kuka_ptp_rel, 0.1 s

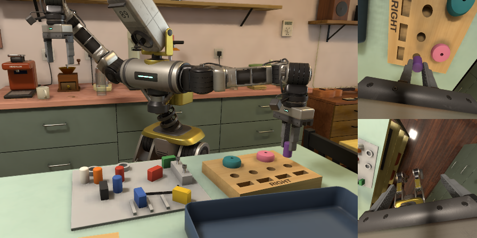R joints 154 38 -120 97 138 -99 50, 358 -185 324, 0 0 -100, 0 -100 0, 110. L joints 83 129 -77 109 -83 96 -53, 144 575 103, 0 -1 -100, -56 -83 0, 23. Torso joints 361. Base. Camera 1003 766 408, -80 -54 -27, -56 83 1

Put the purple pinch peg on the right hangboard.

L: PTP_REL {A1 -0.05, A2 0.18, A3 -1.38, A4 0.18, A5 -0.67, A6 -1.37, A7 0.30}
L: GRIP(0.3)
